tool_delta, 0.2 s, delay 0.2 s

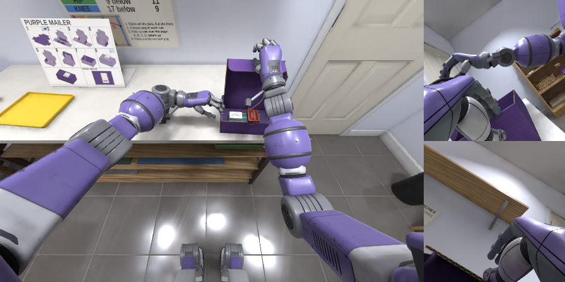R 156 240 528, -11 26 96, -3 -97 26, 16, tips 15 29 125, 21 59 125, 4 59 125, -13 60 122. L 21 418 420, 70 72 -1, -72 70 3, 27, tips 15 -26 125, 24 -67 125, 7 -69 126, -10 -40 66. Base. Head 0 56. Camera 492, 0 83 56, 100 0 0

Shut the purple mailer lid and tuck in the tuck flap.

R494493495516498501539t500475498i500519500m500519500r500517500 L500506506498501499485t500500500i500502499m499509497r500500500 B500500500
